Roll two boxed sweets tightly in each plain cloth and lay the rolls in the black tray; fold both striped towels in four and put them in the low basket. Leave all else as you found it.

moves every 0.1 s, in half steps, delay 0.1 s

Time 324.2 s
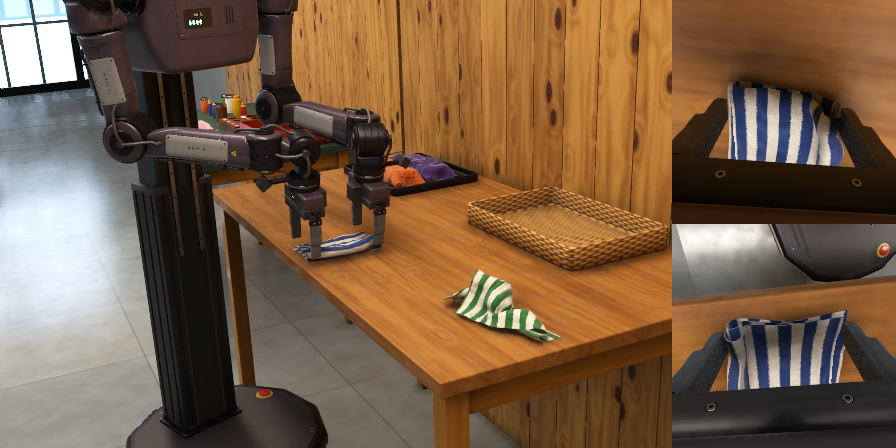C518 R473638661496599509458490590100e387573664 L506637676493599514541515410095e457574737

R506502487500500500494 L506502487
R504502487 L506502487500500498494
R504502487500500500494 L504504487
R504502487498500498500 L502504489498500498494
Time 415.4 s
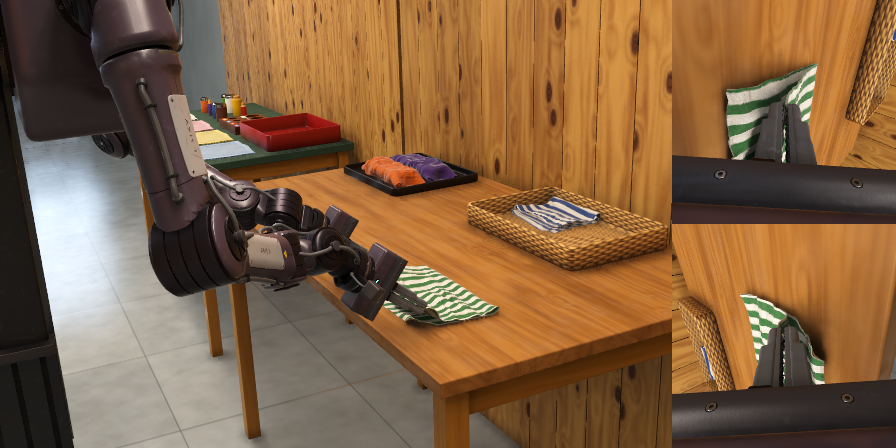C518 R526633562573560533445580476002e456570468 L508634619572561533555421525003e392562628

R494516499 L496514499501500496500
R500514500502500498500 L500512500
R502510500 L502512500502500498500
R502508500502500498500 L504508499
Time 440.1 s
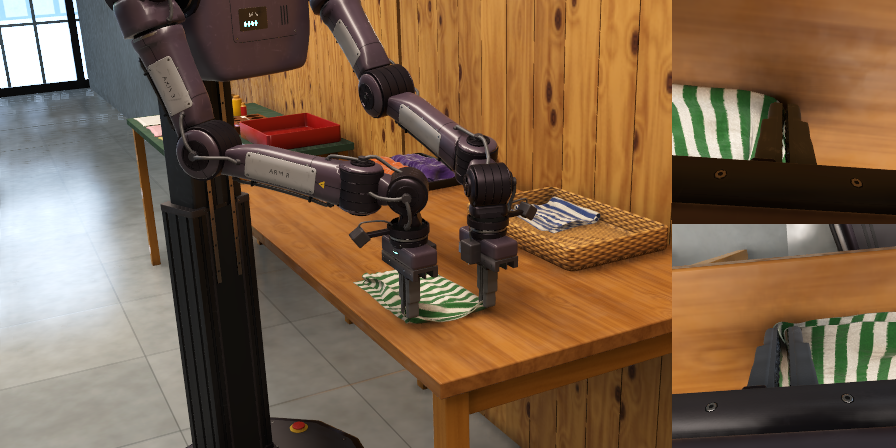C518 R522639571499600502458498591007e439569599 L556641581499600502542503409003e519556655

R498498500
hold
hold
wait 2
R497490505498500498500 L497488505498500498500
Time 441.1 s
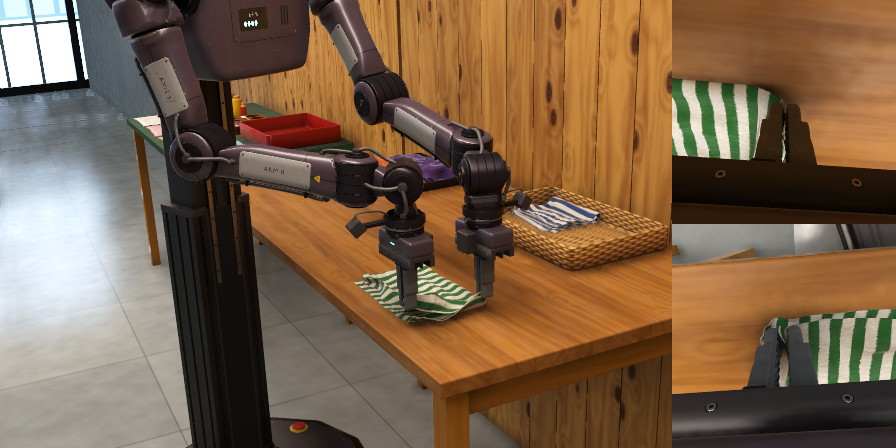C518 R521636572501600498458502591007e435570600 L555636582501600498542498409003e516561660

R494472513491500496500 L493468518493500497500
R492474514491500496500 L493468518491500496500
R491474516491500496500 L491468520491500496500
R489474518489500496500 L488466523491500496500
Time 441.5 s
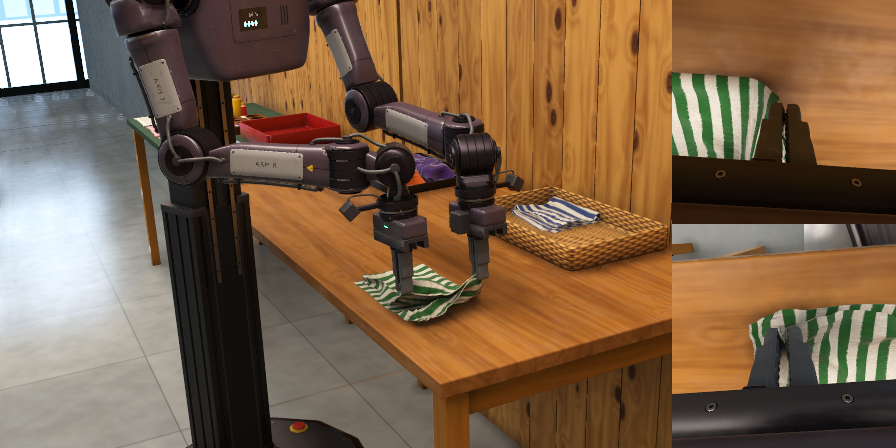C518 R520630575504600492458509590007e430571600 L554629586504600491542490410003e511566668

R489472520489500496500 L486466525489500494500
R490474522489500494500 L487468527487500494500
R490476524489500494500 L487472531489500496500
R487478529489500496500 L486474533489500496500
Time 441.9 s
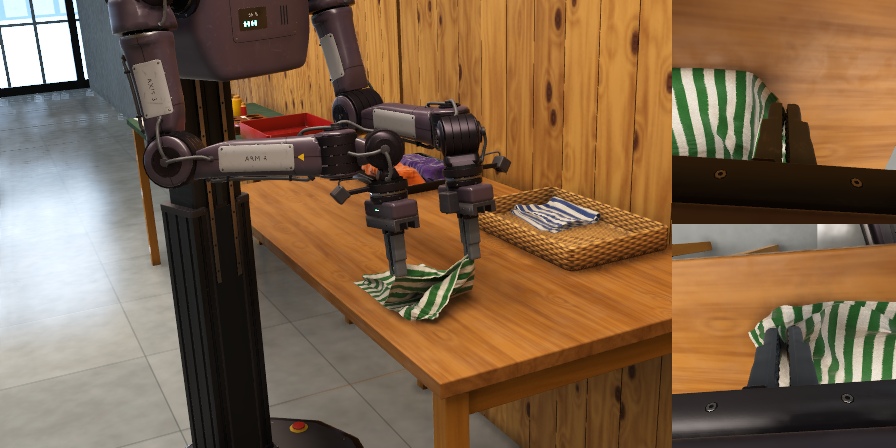C518 R518624580508598483459519589008e424572597 L551622591508598483541481411003e505570677

R485480531489500496500 L484478535489500494500
R484482535487500494500 L483480540489500494500
R484482537487500494500 L481480542489500494500
R484484535491500496500 L483482540489500496500
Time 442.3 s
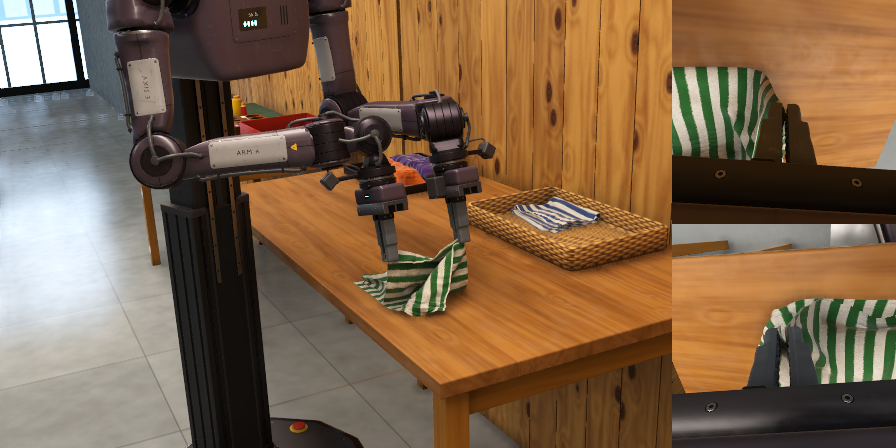C518 R515620586511596475460528587008e419571590 L548618598512596475540473413003e497573687

R485486529493500495500 L483486531491500498500
R491492516 L489492518496500499500
R497496505498500500500 L497498505498500498500
L500500500
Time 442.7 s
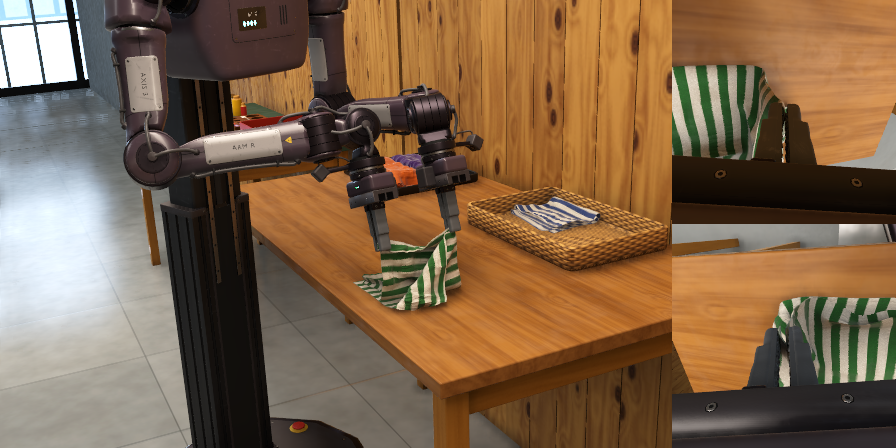C518 R513618592515594469461534585008e417569585 L545615605514594470540466415003e491573695

hold
hold
hold
R492504514495500497500 L493504516495500497500e490500522
R489510526491500496500 L487510529491500496500e485496552
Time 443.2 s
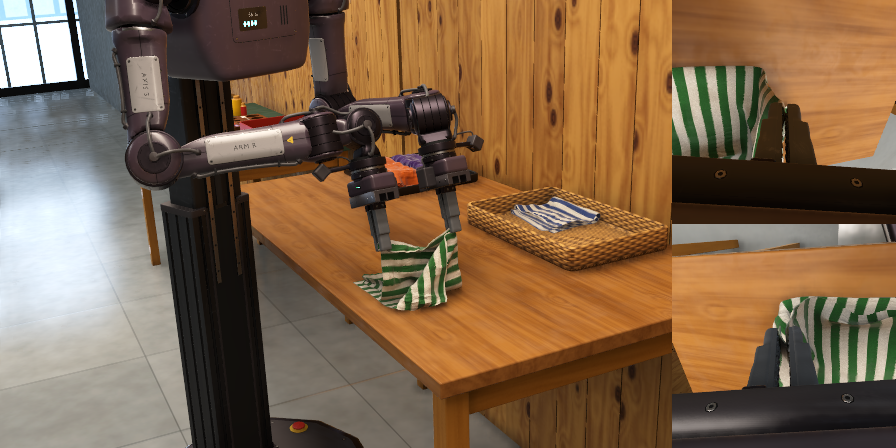C518 R513618592514594469461534585008e418569585 L545615605514594469540466415003e491573696

R486510535489500494500 L481514540487500494500e491490571
R483512540487500494500 L480516544487500494500
R483514540487500494500 L482518544487500494500
R484516535487500494500 L483518540487500494500
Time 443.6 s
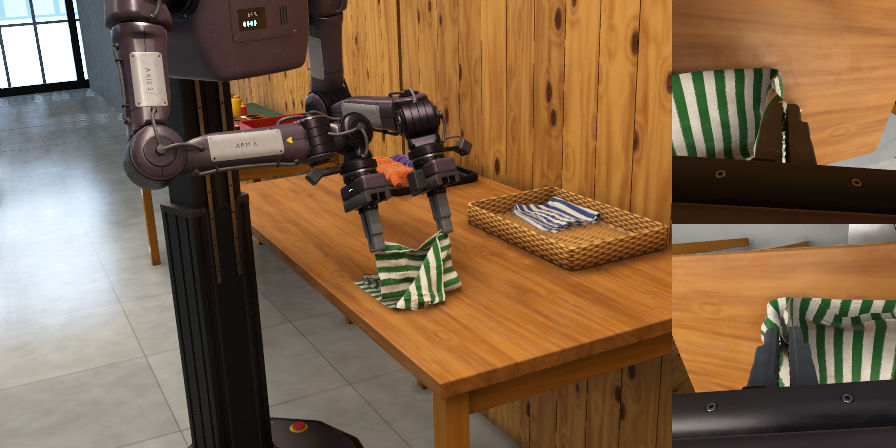C518 R510620599518590461462543582008e421566577 L542618613518591462538458418003e489572711

R483520531489500494500 L482520536487500494500
R485522529489500496500 L483522531487500494500
R487522529489500496500 L485526531487500494500
R489522526489500496500 L485528531489500494500
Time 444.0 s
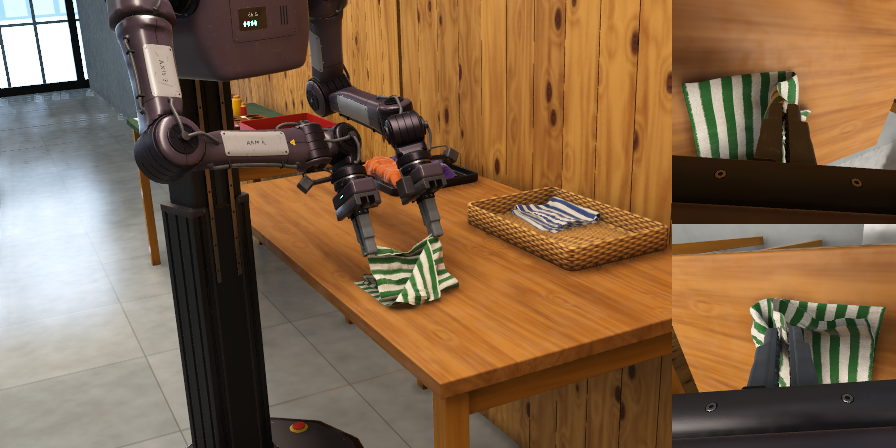C518 R507625606522585453464552578008e429562572 L539623621522586453536448422003e489566727

R488522523489500496500 L487528529491500494500
R488522523491498496500 L488526525491500494500
R489520520491498496500 L487524521489500496500e483486519
R491516516491500496500 L489520518491500496500
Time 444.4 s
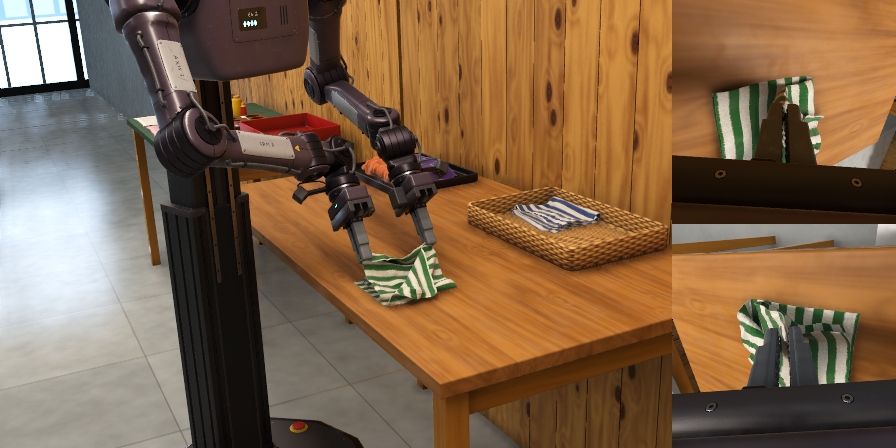C518 R504630611525580446466560573008e437560573 L536629627525580446534441427003e487560736

R491514516493500495500 L491518516491500496500
R490514514493500497500 L491518516491500498500
R492514512491500498500 L492516514491500498500
R494512509491500496500 L492516510493500495500
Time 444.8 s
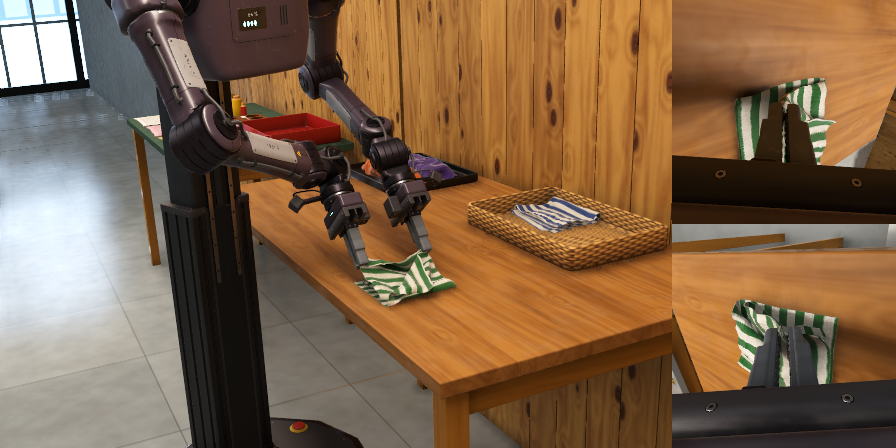C518 R503634615527576441468565569008e442560576 L534634631527576441532435431003e484558739

R495512507493500495500 L493514507493500495500
R497510505493500497500 L495514505493500495500
R496506503496500499500 L496508503495500497500
hold
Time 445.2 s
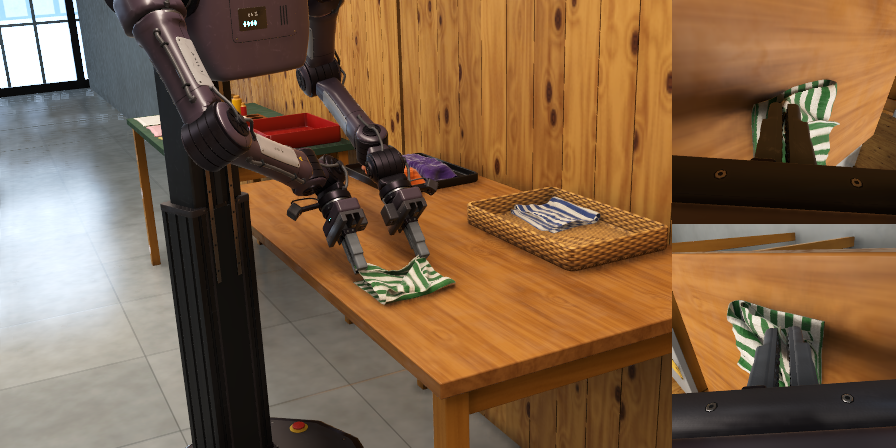C518 R502636617529571436470570565008e446560580 L534637633530571437530430435003e482557740

hold
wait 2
L498498498
R498498498 L497498496
hold
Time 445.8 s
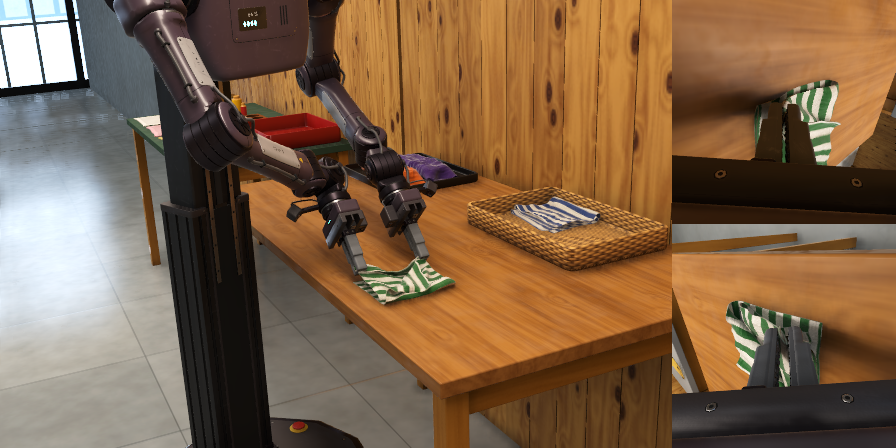C518 R502637616529571436470570564008e446560580 L533638633530571436530429436003e482557740

hold
hold
R498500498500500498490 L500500500500500500510
R498500498500500498510 L500502502500500500507
R498500500500500500507 L500502502
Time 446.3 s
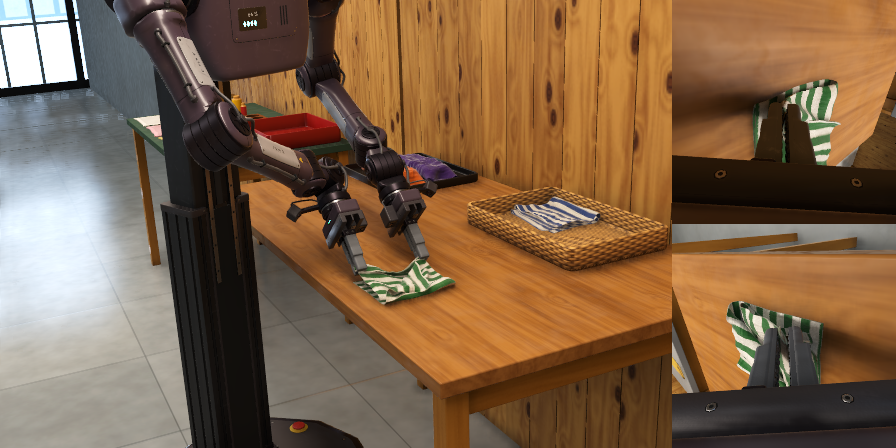C518 R502637616529571436470571564008e446560580 L533638632530571436530430436003e482557740

R498500500500500500508 L500502502500500500504
hold
hold
hold
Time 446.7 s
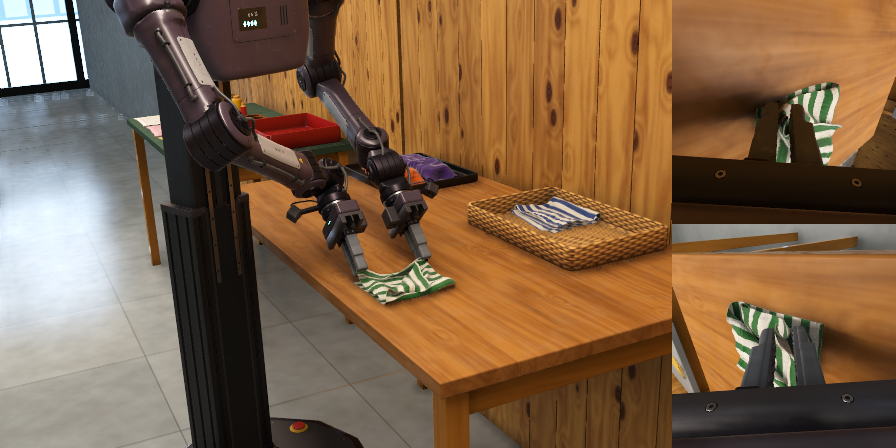C518 R502637616530571436471571564015e446560580 L534639633530571436530430436010e483557740

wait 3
R495498505 L495498505
R492498512500500500503 L492498512500500500503
R491498516 L491496516
R489496518500500500504 L491494516498500500505
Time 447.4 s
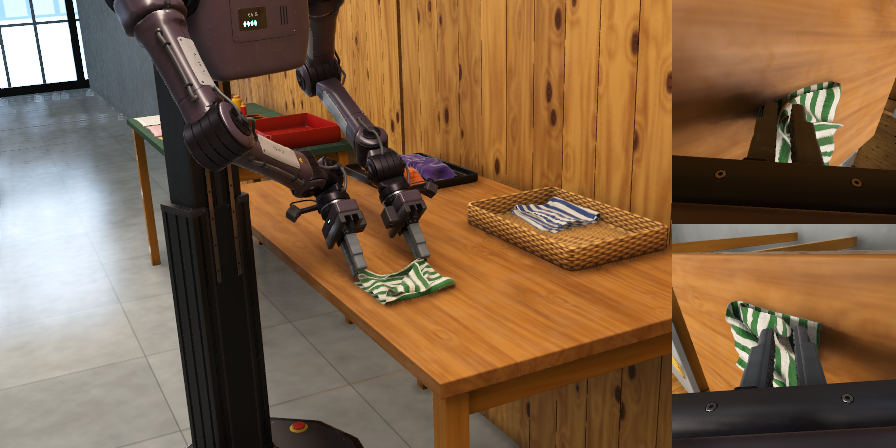C518 R502637617530571436471571564016e447560580 L533639634529571436530430435011e482556741

R489494518 L489494518
R489492520500500500506 L489494520
R489490518 L491492516
R490488514500500500506 L492488512502500498510
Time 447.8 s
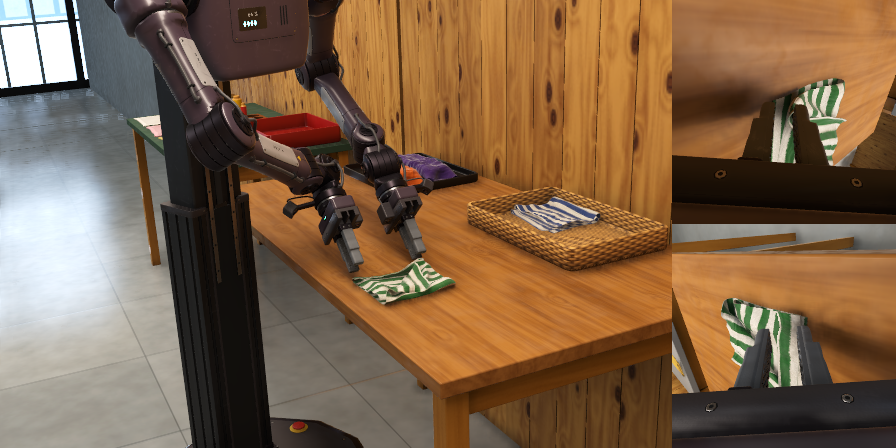C518 R500636621530571436470571564022e447560583 L532637638529571436530429436016e481553744

R491480506504500501500 L495480505504500499500
R489470496507500503506 L496470499507500503507
R484462489509500504500 L497460492513500506500
R481458485513500506506 L496456489518500507507e508502497
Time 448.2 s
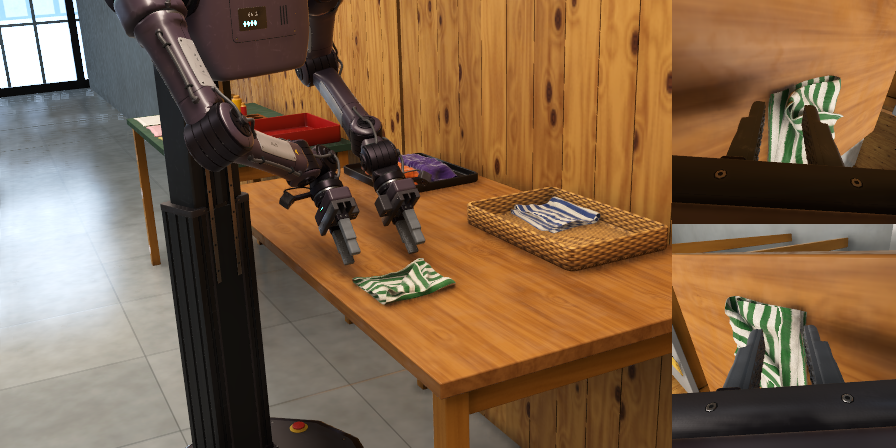C518 R498631623529573438469569566034e446560580 L531633639529573438530431434033e481551746

R479460484515500505500e451500464 L498458488518500509500e508510490
R477466484515500505503e448504469 L497466486518500509504
R478474480513500506500 L497478484518498509500
R481480475511500506503 L496486478518496509504
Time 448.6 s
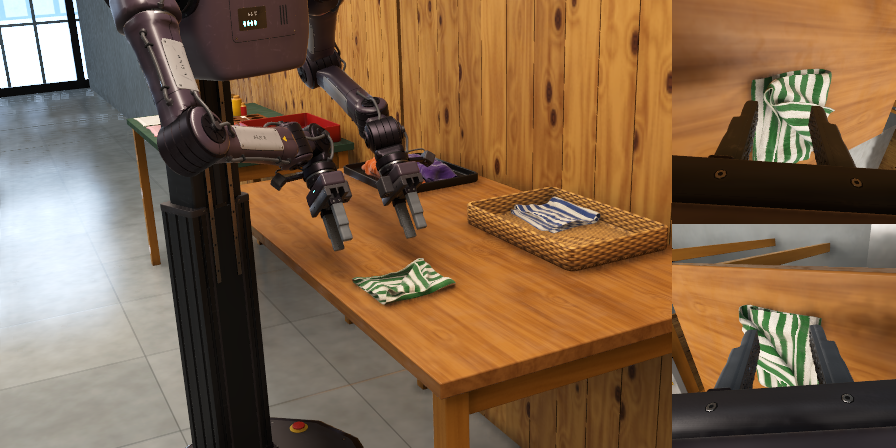C518 R494623620525581446466559573043e436560572 L531625637524582448535443426044e483553745

R480486471511498506500 L497490472520494509500
R481488465511498506503 L498490466520492511504
R482488457511498506500 L499492462520488511500
R481488451511496506503 L498494458520486511504
